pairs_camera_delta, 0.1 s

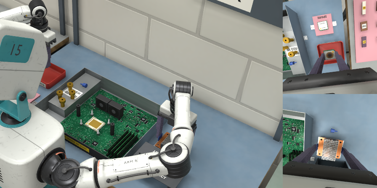R 119 180 1670, -7 74 66, 83 42 -37, 113. L -420 -137 1892, -7 75 66, -82 -41 39, 45. Base. Camera 1265, 7 -75 -66

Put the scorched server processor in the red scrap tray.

R: position x=+0 y=-1 z=-1 rotation rx=+0.0 ry=+0.1 rz=+0.0 grip=-10 | L: position x=-7 y=+14 z=+20 rotation rx=+0.4 ry=-0.1 rz=+0.1 grip=-10 | base forward=+0 left=+0 turn_left=+0.0
